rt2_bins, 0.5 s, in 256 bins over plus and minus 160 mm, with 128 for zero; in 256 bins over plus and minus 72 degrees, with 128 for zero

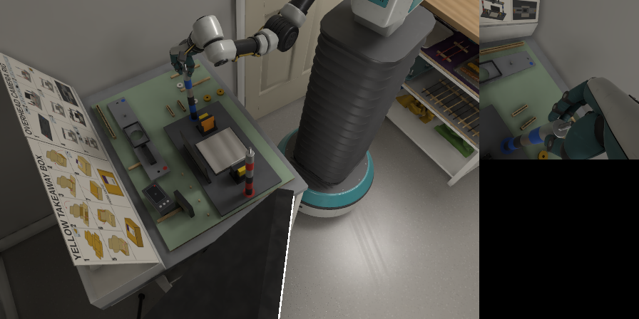R 579 -355 1076, 0 1 -100, 18 -98 0, 17, tips 15 28 124, 24 58 125, 6 62 125, -10 41 61, -21 40 55. Base. Camera 1094 393 1948, -38 -37 -85, -69 73 -1

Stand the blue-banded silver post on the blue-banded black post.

0 127 128 128 129 128 221 188 127 119 129 129 134 129 128 133 129 128 127 129 128 129 129 128 128 128
